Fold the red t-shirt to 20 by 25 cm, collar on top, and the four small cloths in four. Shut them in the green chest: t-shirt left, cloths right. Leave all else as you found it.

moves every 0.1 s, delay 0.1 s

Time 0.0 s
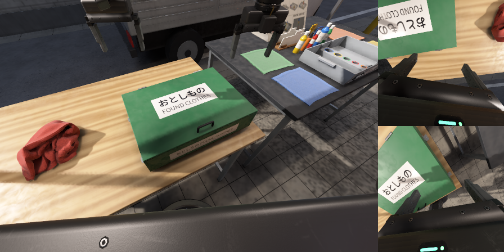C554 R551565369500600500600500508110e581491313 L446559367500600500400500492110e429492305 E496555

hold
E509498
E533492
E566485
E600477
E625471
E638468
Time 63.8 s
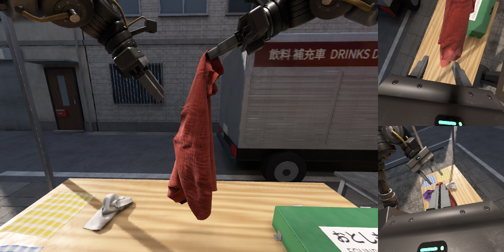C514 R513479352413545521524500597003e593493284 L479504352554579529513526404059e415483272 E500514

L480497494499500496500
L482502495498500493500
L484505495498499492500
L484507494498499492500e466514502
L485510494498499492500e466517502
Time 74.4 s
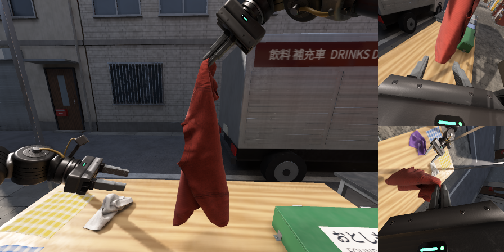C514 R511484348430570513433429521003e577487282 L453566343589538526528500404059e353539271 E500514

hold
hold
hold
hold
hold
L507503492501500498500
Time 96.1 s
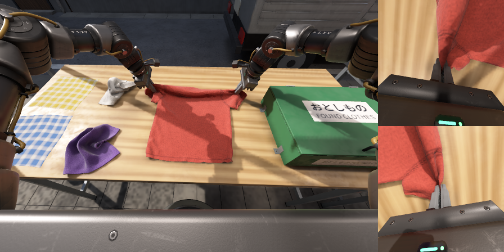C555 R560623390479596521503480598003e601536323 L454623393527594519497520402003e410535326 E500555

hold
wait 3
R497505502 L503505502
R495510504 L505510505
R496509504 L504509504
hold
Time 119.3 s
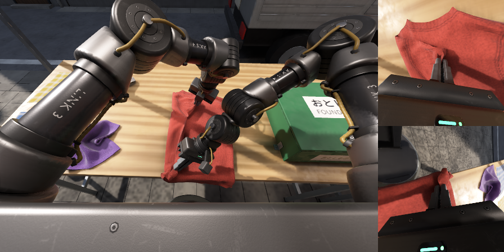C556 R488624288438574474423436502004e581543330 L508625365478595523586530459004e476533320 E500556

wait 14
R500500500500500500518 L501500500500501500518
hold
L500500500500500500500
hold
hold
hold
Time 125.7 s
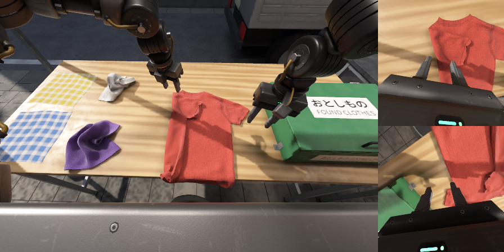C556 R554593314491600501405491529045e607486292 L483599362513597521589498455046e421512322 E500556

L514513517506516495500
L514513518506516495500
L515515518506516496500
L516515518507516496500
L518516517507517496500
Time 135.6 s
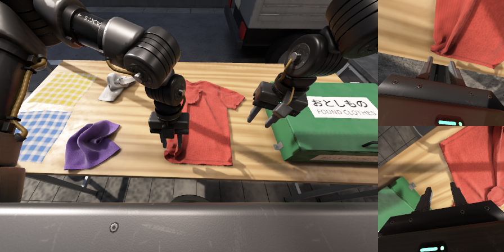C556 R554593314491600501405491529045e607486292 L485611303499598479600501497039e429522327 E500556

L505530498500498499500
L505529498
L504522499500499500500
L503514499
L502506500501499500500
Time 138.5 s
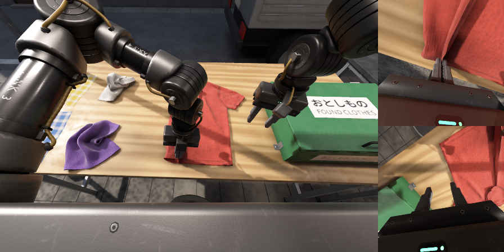C556 R554593314491600501405491529045e606486292 L490624299483596477598517501003e447530328 E500556

L504500495499499516500
L504501496499499515500
L503502497499500515500e542500484
L502502498499500511500e533496485
L501502499500500508500
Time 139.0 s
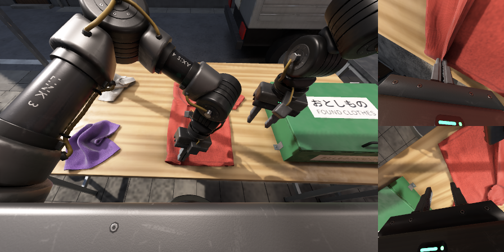C556 R554593314491600501405491529045e606486292 L492624296458587474590543501003e470528321 E500556

hold
hold
L500500500
hold
hold
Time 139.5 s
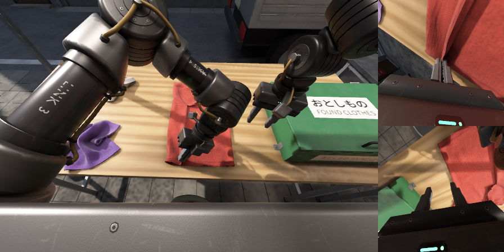C556 R554593314491600501405491529045e607486292 L492625296452584474587550501003e476527318 E500556

L500500500500500500513
hold
hold
hold
hold
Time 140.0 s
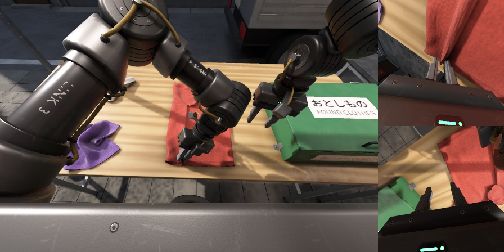C556 R554593314491600501405491529045e607486292 L492625296452584474587549501016e476527318 E500556

hold
R501501507e503506505 L502500500500499497500
R503501515501501499500e506513509 L505500500500499494500
R504503525501502498500e507520516 L509501500500499491500
R505505531502503497500e505523519 L512501500500498489500
R506506536503504496500e503525522 L515500500500497487500
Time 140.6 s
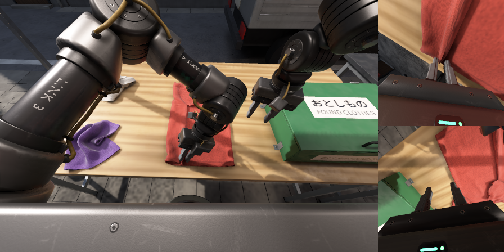C556 R555594322493600502405493530045e608490296 L495625296460588473591542502016e472527320 E500556

R507506539503504496500e500525521 L515498500500497486507
R506507540504505496500e494519519 L516492500499495486500
R506508540505507496500e490515518 L516485501498493486513
R506509540505507496500 L518479502497491486500
R506511539505507496500 L519478502497491487505e472493505
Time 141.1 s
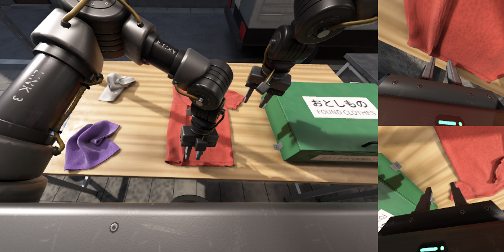C556 R559597341500600508408497539045e607501306 L503621296485594470598519510029e459527324 E500556

R506513538504507496500e487518518 L523482502496492489500
R506514537504507496500e488521518 L527486502496494491506
R506516537504507497500 L534490501495495493500
R505517535504507497500 L538492501495495494504
R505518531503507497500 L539494501495496495500
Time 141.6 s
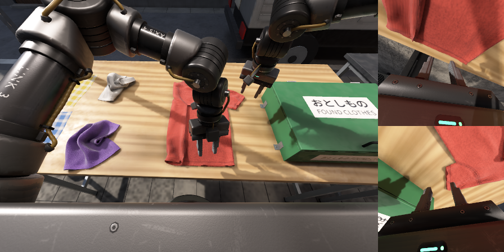C556 R561604360507599514413500550045e601510314 L517613297505593463598503521044e453526326 E500556

R504517526503506498500 L536496501496496495500
R503513520503504499500 L529498501497497496500
R502509514502502499500 L521499500498498497500
R500504507501501499500 L512499500
L504500500500500500503
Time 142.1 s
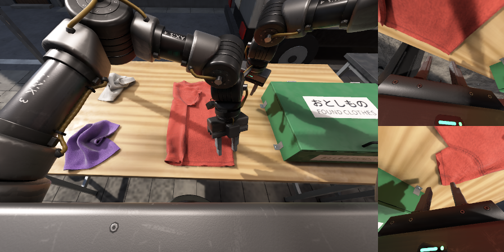C556 R563611371512598516417500556045e594517320 L532611298513590458596499526044e461530325 E500556

L500500500500500500500
hold
hold
R500500500
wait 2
R503504502501501500500 L505504498
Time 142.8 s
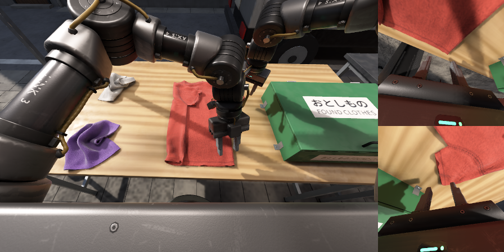C556 R563611372512598517418500557045e594517321 L532611298513590458596498526047e462530325 E500556

R505510505501502499500 L510509497499501500500
R508518508502503499500 L516516496499503500500
R508524509502504499500e503523507 L518522496499504500500
R506529506502503499500e503527508 L515527497
R503529503501502499500 L510528498500502499500
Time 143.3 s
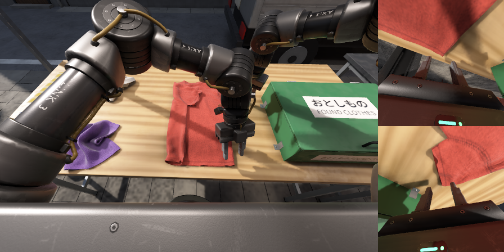C556 R566619375514597518420500560045e594523322 L539619296511589456597499522047e469535323 E500556

R501523501 L505523499500501499500
R500515500 L502515500
L501507500
R500502499
hold
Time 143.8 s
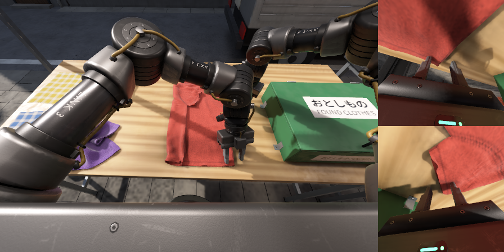C556 R567628375515597519421500561045e594531325 L541628296511589455598498521047e473542322 E500556

hold
hold
R500500500 L499500500
R500501500 L500502499
R500502501 L500503498
R500503501500500500489 L500502498500500500488
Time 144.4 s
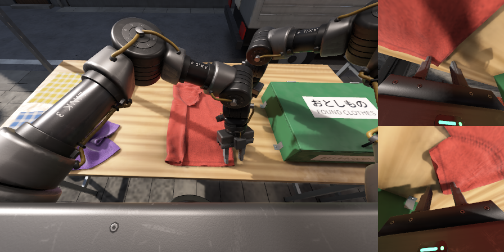C556 R567628375515597519421500561045e594531325 L541628296511589456598498522047e473542322 E500556

R498502502 L498501499
R496501503500500500478 L496500499500500500482
R495499503 L494500499
R495500503500500500486 L494500498500500500490
R495500504 L494501498500500500490
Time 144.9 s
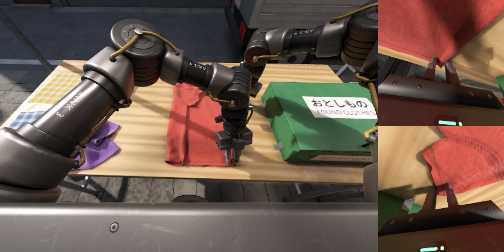C556 R565629376515597519421500561023e592532325 L539628295511589456598498522023e472542323 E500556

R495501504500500500494 L494502498500500500493
R495502504500500500494 L494502498500500500493
R496503504 L495503498
R497503503 L496503498
L498502499
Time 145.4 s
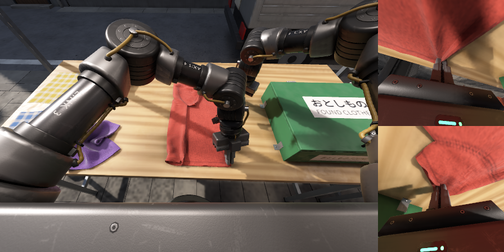C556 R563630379515597519421500561003e590533327 L537629295512589456598498522003e470543324 E500556

hold
hold
R498497500501498500500 L499500501500500499500
R495489500501496500500 L498497501501501497500
R491480501501494500500 L496493501502502495500
R488474501501493499500 L495490500503502493495
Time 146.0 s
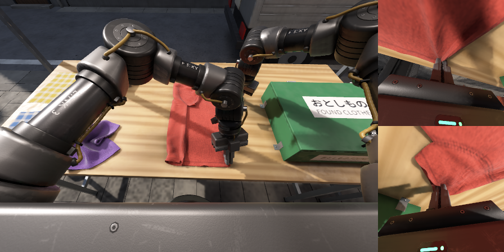C556 R562628379514597520419500559003e589531326 L536628294513589456598496521003e468543325 E500556

R484473500501490499500 L495489500504502492500
R481476500501488498500 L494490500504502493500
R477479501502486498500 L494491500503503493500
R475481501502485497500 L494492500502503493500
R472483500502484497500 L493493500502502493500
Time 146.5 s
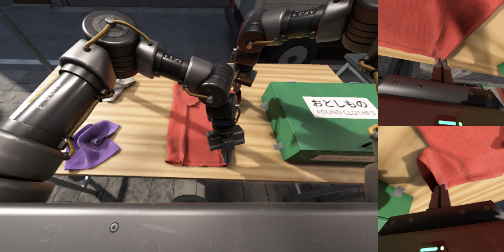C556 R554616379512596525410500543003e586523325 L533624295522589461597483517002e459540327 E500556

R469484501503484498500 L492494500503502493500
R468486501503484498500e481487499 L493495500503502493500
R468489501502485497500 L493496500502502493500
R468493501502485497500 L493497500502502493500
R467498501502485498500 L492498500503503492500
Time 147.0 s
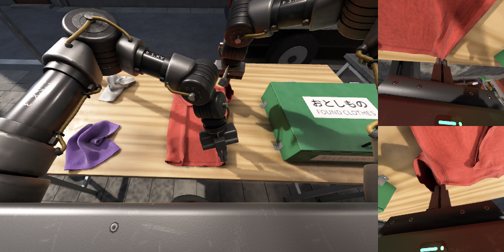C556 R538608379509594532402504517003e576517325 L530621295531588464595471512002e449540329 E500556

R466501501502485498500 L492500501503503492500
R466504501502486498500 L492501500502503491500
R464507501502486499500 L491501500502503491500
R463510501502487499500 L490501500503502491500
R464511501502487498500 L491502500503502491500
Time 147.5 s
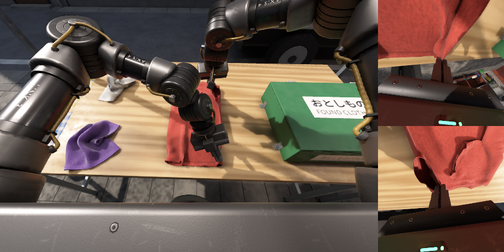C556 R521609380504593537401507491003e565518326 L526621295542584466590457506002e438543331 E500556

R466512501502487498500 L491502500503502491500
R468514501502488498500e474509501 L490504501503502490500
R471515501502490499500 L490505501503501489500
R474517500501491499500 L490506500502501489500
R478517500501492499500 L491506500502501490500
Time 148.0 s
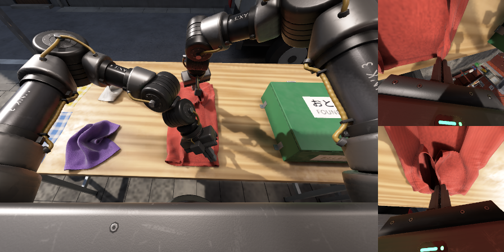C556 R504616381498592540405511471003e552523327 L521622295555578469582442500002e424551331 E500556

R483514501501494499500 L494506500502500493500e482514496
R489511501501496499500 L496505500501500495500e488509497
R495505500
L499501499500500499500
hold
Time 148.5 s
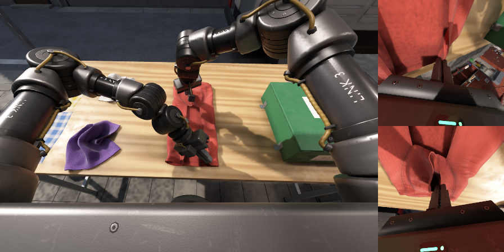C556 R497623381496591541408513462003e546528327 L518625295563572470575433498002e416557329 E500556

hold
hold
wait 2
R500500500500500500515 L500500500500500500516
hold
hold
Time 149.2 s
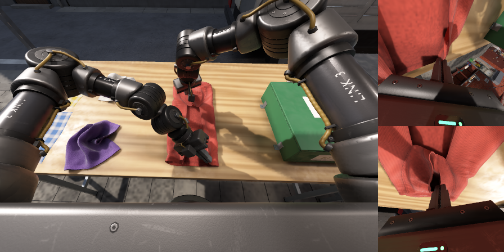C556 R496622381496591541408513462003e546528327 L518625295563572470575433498004e415557329 E500556

hold
hold
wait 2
R489500499500499503500 L494499500
R478500497501499505500e499511502 L487499500
R474500496502499508500 L479497501501500502500
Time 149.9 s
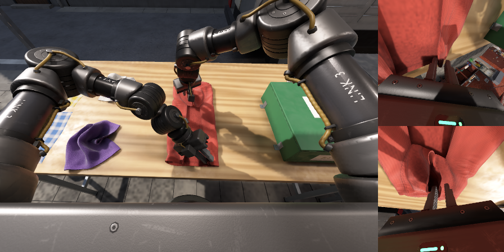C556 R495622381495591541408512462018e546528327 L517625295563572470575433498018e414557329 E500556

R478497496502500509507 L474494502502501504507
R487486498502500509500 L474485504504502508500
R494476498501500509512 L474476505506502513512
R499470499501500508500 L474471507508502515500
R502471498500499507500 L473471508509503515500
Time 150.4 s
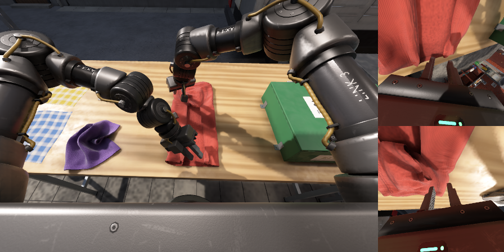C556 R486617379482588543408500462030e550529328 L505619297555579473581442494030e409545327 E500556

R506476498501497505500 L470475512510504512500e500447489
R511481498501496502504 L466479516512505509503
R521484498502496501500 L462482522513506507500
R528485497502495500500 L460483526513506507500
R536486496502495500500 L460484531512505507500
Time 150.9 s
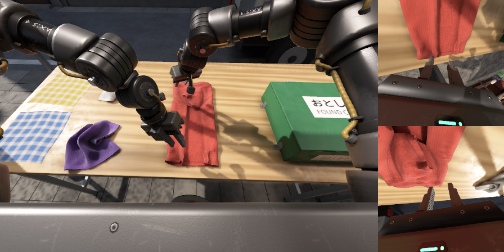C556 R490606378473586544410494458034e562522327 L489607304537592487589461478033e405521322 E500556

R540488495501495500504 L461485534512505507504
R543489496501496501500e546490490 L463488537512505507500
R542491497502495501500 L466490538513506508500
R542492497502495500500 L471492540513506508500e492487490
R539494497501495500504 L478493539513505507504e497489493
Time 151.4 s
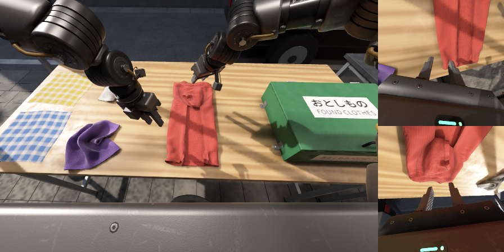C556 R510599376469584544414495450038e585517323 L469600321525597504590478463037e393512313 E500556

R535497498501495500500 L486496539513506504500e498496497
R531500499502495500503 L491499538512508501504
R528500499502495500500 L495500540512509498500
R526502499501495500503 L496502541511509496503
R525502500501494500500 L498503542511510495500
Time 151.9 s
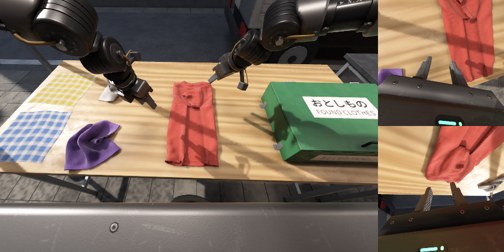C556 R528598375465583544419496442045e603518317 L462598341522595522586492449045e390513311 E500556

R525504500502494499504 L499504543511510495503
R524505499502494499500 L499505546512510495500e489519501
R522506499502494500500 L500506546511510495500
R520507499501495500500 L500507543510510495500
R517508499501496500503 L501506538509508495504
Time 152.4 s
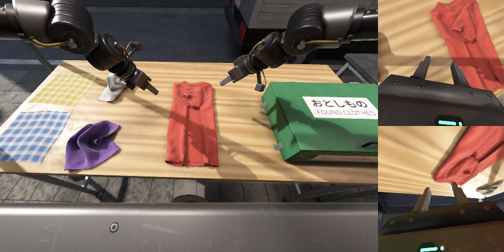C556 R540600375461582543425499434052e615521312 L461600364535587534575496433051e384522312 E500556

R512507500501497500500 L501506530507506496500
R508505500501498500500 L501504521505504497500
R504502500 L501502511
R502500499500499500500 L501500504502501499500
hold
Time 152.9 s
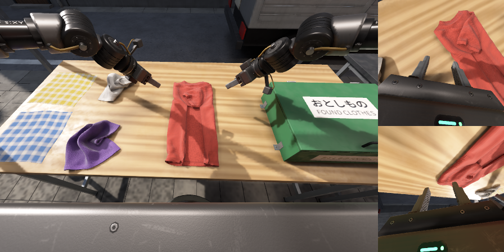C556 R546603375459581542428500430055e620525309 L461603377543581539568500426055e383530313 E500556

R500499500 L500500499500500500500
hold
hold
R495501507501499500500e494498504 L505501506500501499500
R490502514501498501500 L510502514501502499500
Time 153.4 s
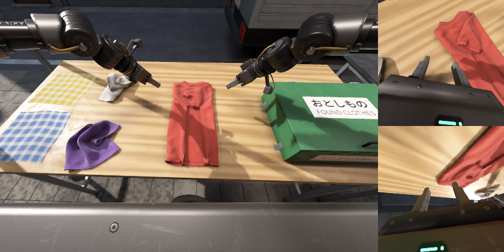C556 R546603375458581542429500430055e620525309 L461603377543581539567500426055e383530313 E500556

R485505524501497502500 L515506524501504498500
R482509530502496502500 L519510531502505498500
R480513532502495502500 L521513532502505498500
R480515530503494502500 L520515530502505498500
R482517527503495503500 L518517526502505497500
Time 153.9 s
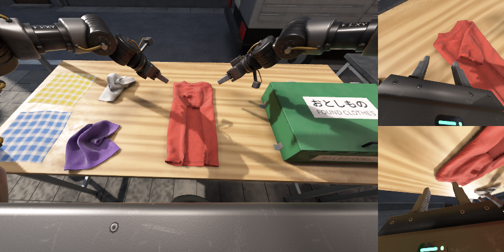C556 R537607388453579541434499425055e611529316 L470607391549579538561500421055e392535320 E500556

R483519523503495503500 L517519524503505497500
R485521521502495503500 L516521521503506497500
R486522519502495502500 L515523518502505497500
R487526516502497501500 L514526515501503498500
R488528513 L512527512
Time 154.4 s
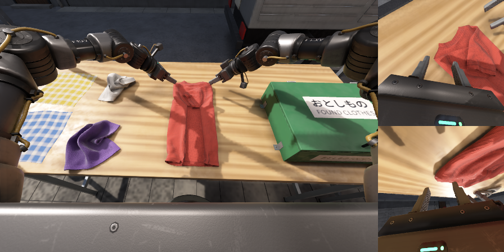C556 R529618400446575539441500419055e601540324 L478618402556575535554499416055e405545326 E500556

R492524508 L509523508
R495516505 L506516505
L502508502
R499502500
hold
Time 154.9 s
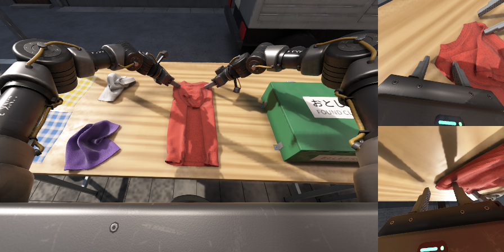C556 R526627403446575539442500419055e595548327 L482627405557575535553499415055e412553328 E500556

hold
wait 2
R500500500 L501500500
R499501500 L502501500
R498502501 L502502500
R498502501500500501487 L502502500500500500487
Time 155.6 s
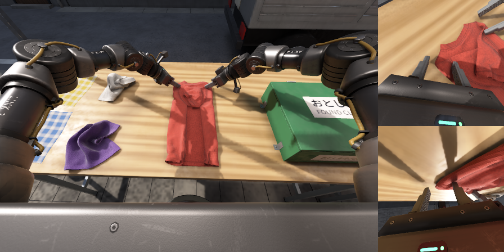C556 R526627403446575539441500419055e595548327 L482627405557574535553500416055e412553328 E500556

R497501498 L502501498
R497500495500500500477 L503501496500500500473
R496499494 L503500494
R496500495500500500490 L504500494500500500490
R495501495500500500490 L505501495500500500490
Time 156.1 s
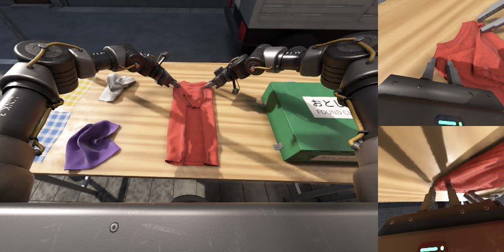C556 R524627402446574539442500419028e594549327 L483628404557574535553499415028e412554328 E500556

R495502495500500500491 L506502495500500500491
R494502495500500500491 L506502494500500500491
R495502495500500500495 L504503495500500500495
R496502497 L503503497
hold
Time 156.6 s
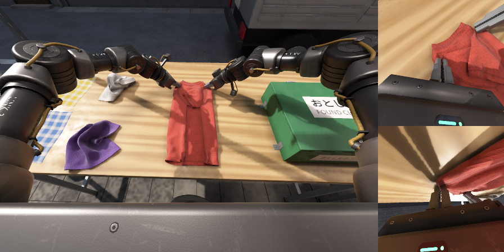C556 R522628399446574539441500419004e595549327 L486628401557574536553500416004e411554328 E500556

R499502501
hold
R499502500500500500490 L501503500500500500490
R500502500
hold
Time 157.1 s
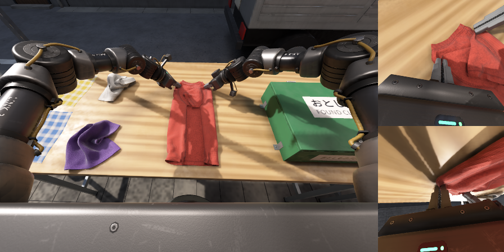C556 R521628399445574540442500419003e595549327 L486628401557574536554500416003e411554328 E500556

R500500500 L500501499499501501500
R501495499499498500500 L499495498499502501500
R502487497499497500500 L499487496500503501500
R503477494500495499500 L498477493500504500500
R502471490500494499500 L498471488500506500500
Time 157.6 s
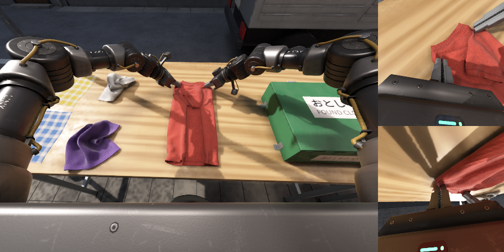C556 R522625398444574537444499417003e595547326 L486625400557575534551500414003e411552328 E500556

R500471486499493499500 L498471486499507501500
R500473485499493499500 L499473484499507502500
R499475482499493498500 L500476482499507502500
R500476479499493498500 L500476479499507502500
R499476476499493498500 L499477475499508502500
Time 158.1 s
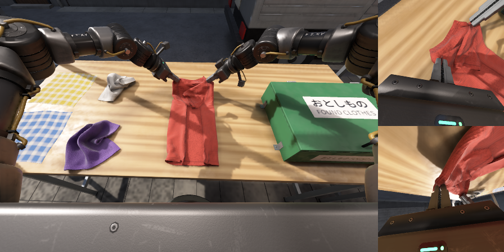C556 R522611390442576530454500411003e599536324 L485611392559576527541500409003e406541326 E500556

R499477473498493498500 L499477473499508502500
R499479471498493497500 L499480471499507503500
R499483472499493498500 L499483473498506502500
R499488478499495499500 L499488478499505502500
R500494486499497499500 L499493486499504501500
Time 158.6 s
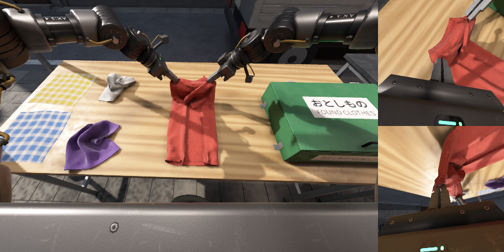C556 R522601377442578522465500406003e604527320 L484601379559579519530500405003e400532323 E500556

L500497494
R500500499
hold
hold
hold
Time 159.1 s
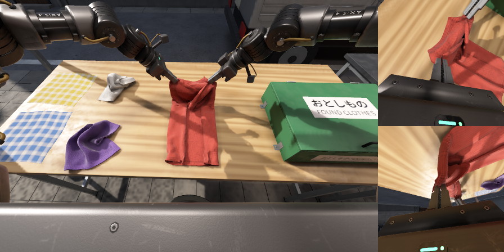C556 R522600375442579520466500406003e606525318 L484600376559579517528500404003e399530322 E500556

hold
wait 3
R500498493500498500500 L500498493500502500500
R499497486500496499500e502492496 L500497486500504501500
R499495478500494498500 L499495477500506502500
R499495471500492498500 L499495470500507502500
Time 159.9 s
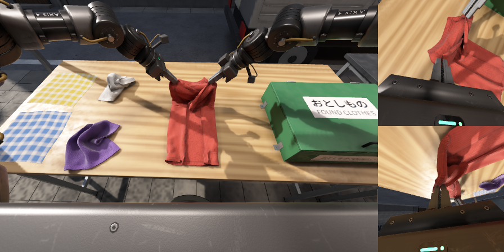C556 R522599372442579519468500405003e606524317 L484599374559580515526500403003e398529321 E500556

R500496467499491498500 L498496465500508502500e489489492
R500497465499490498500 L499497463499509502500
R499498464499490497500 L499498463499510502500
R499499463500490497500 L499500462499510503500
R499500464500490497500 L498500463500510502500
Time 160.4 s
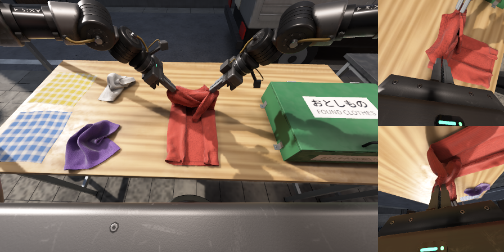C556 R521597356443582510483500401003e610519314 L484597357557582507512500401003e393525318 E500556

R499501464499490498500e503493495 L499501463500510502500
R499504463499490499500e504494495 L499504463499510502500
R499507463500490499500 L499506463499509502500
R499510463500491499500 L499509463500509501500
R499511464500491498500 L499511464500509501500e495500498
